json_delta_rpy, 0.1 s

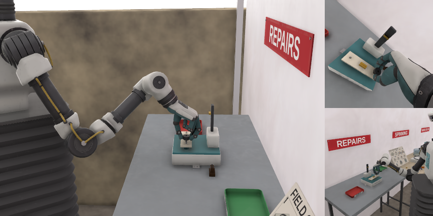R 495 -359 100, 0 0 -100, 85 -52 0, 19, tips 15 28 124, 24 62 125, 6 63 126, -10 43 56, -22 42 51. Base. Camera -153 -1356 591, 46 83 -31, 87 -49 -2

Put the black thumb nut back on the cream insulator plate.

{"arm": {"position": {"x": -0.4, "y": -0.4, "z": -1.2}, "grip": 0.04}}
